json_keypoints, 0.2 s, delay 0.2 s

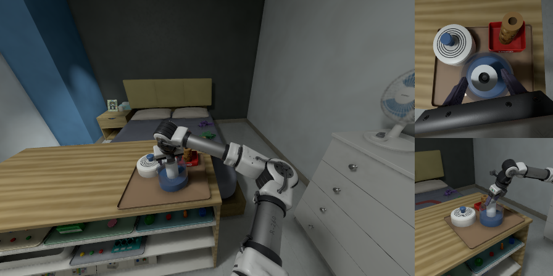R 720 277 143, 41 24 -88, 52 -86 1, 75. Camera 259 17 555, 85 16 -50, 18 -98 0
{"arm": {"points": [671.4, 247.8, 249.3, 695.5, 317.3, 143.1, 744.8, 235.8, 143.8]}}

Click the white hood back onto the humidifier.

{"arm": {"points": [682.2, 287.0, 277.2, 704.7, 357.2, 172.1, 755.7, 281.5, 172.1]}}
